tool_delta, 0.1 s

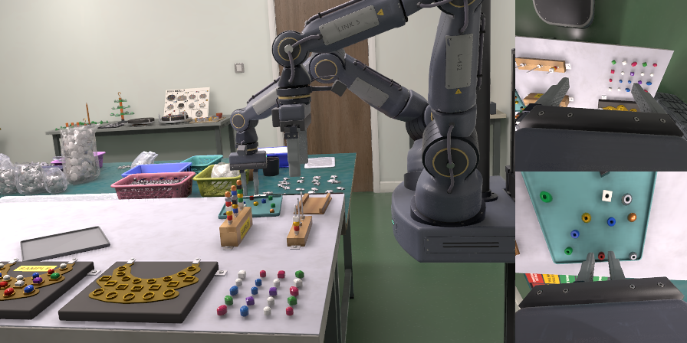R -53 409 1642, 0 100 0, -100 0 6, 23. L 65 218 1070, 0 100 0, -20 0 -98, 110. Base. Camera 1297, -2 21 98, 100 8 0

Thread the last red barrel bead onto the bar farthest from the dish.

R500500512 L500500500500500500500 B500500500
